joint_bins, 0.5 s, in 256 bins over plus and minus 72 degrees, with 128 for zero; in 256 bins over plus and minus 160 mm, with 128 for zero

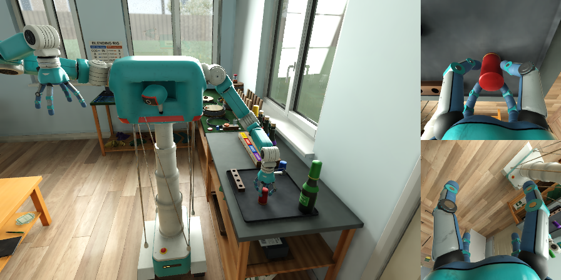R joints 82 81 -52 116 -68 105 148, 367 -317 548, 0 0 -100, 0 100 0, 126, tips 0 -73 123, 72 0 123, 0 72 123, -72 0 123. L joints 2 38 -5 85 -142 86 46, 343 484 73, -2 0 -100, 71 71 -1, 48, tips 0 31 123, 31 0 123, 0 -30 123, -31 0 123. Torso joints 584. Base. Camera 1194 75 793, -89 14 -44, 15 99 2

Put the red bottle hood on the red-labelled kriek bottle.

128 128 128 128 128 128 128 255 128 128 128 128 128 128 128 128 128 128 128 128 128 128 128 128 128 128 128 46 128 124 127 122 128 126 128 133 126 134 128 126 128 128 128 128
